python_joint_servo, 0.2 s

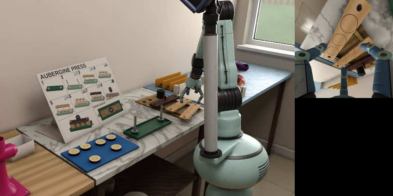R joints 37 3 138 21 18 -71, 292 -219 95, 23 -14 -96, 94 28 19, 94, tips 0 -56 147, 47 27 147, -48 27 147. Torso joints 274. Base. Camera -595 1218 721, 60 -72 -36, -75 -65 5
arm.servo_j([0.648, 0.053, 2.404, 0.359, 0.320, -1.231])
arm.gripper.move(0.094)
arm.move_thumb(0.000, -0.056, 0.147)
arm.move_index(0.047, 0.027, 0.147)
arm.move_middle(-0.048, 0.027, 0.147)
torso.move(0.274)
base.move(0.000, 0.000, 0.000)

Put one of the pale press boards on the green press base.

arm.servo_j([0.643, 0.100, 2.421, 0.413, 0.252, -1.280])
arm.gripper.move(0.095)
arm.move_thumb(0.000, -0.056, 0.146)
arm.move_index(0.048, 0.028, 0.147)
arm.move_middle(-0.049, 0.028, 0.147)
